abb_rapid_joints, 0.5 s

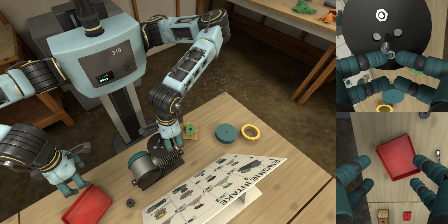R joints 127 66 -117 118 106 -89 49, 411 -264 216, 0 0 -100, 100 0 0, 54, tips 18 -35 131, 19 35 131, -19 34 131, -19 -35 131. L joints 110 23 -106 98 107 -80 59, 448 44 180, 0 0 -100, -98 20 0, 7, tips 19 11 109, 19 -12 109, -19 -10 108, -19 10 109. Torso joints 654. Base. Camera 706 -87 723, -54 28 -79, 54 84 -7
T_ROB_R: MoveAbsJ [126.9,65.7,-117.2,118.2,105.9,-89.0,48.8], vmax, fine, tool0;
T_ROB_R: g_MoveTo 53.6;
T_ROB_R: Set_thumb [18.3,-34.9,131.0];
T_ROB_R: Set_index [18.6,34.9,131.1];
T_ROB_R: Set_middle [-18.6,34.5,131.2];
T_ROB_R: Set_ring [-18.6,-34.7,131.1];
T_ROB_L: MoveAbsJ [110.0,23.3,-105.9,97.7,107.3,-80.3,58.8], vmax, fine, tool0;
T_ROB_L: g_MoveTo 7.2;
T_ROB_L: Set_thumb [18.6,11.5,109.1];
T_ROB_L: Set_index [18.6,-12.0,109.1];
T_ROB_L: Set_middle [-18.6,-10.3,108.3];
T_ROB_L: Set_ring [-18.6,10.3,108.5];
Set_torso [653.6];
Set_base [0.0,0.0,0.0];

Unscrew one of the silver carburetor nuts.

T_ROB_R: MoveAbsJ [126.9,65.7,-117.2,118.3,105.8,-89.0,48.8], vmax, fine, tool0;
T_ROB_R: g_MoveTo 53.9;
T_ROB_R: Set_thumb [18.3,-35.1,131.0];
T_ROB_R: Set_index [18.6,35.3,131.2];
T_ROB_R: Set_middle [-18.6,34.9,131.2];
T_ROB_R: Set_ring [-18.6,-35.1,131.2];
T_ROB_L: MoveAbsJ [106.1,21.1,-102.2,93.1,104.7,-83.3,6.6], vmax, fine, tool0;
T_ROB_L: g_MoveTo 7.0;
T_ROB_L: Set_thumb [18.6,11.5,109.0];
T_ROB_L: Set_index [18.6,-11.5,109.1];
T_ROB_L: Set_middle [-18.6,-10.8,109.0];
T_ROB_L: Set_ring [-18.6,11.0,108.7];
Set_base [0.1,-0.1,0.0];
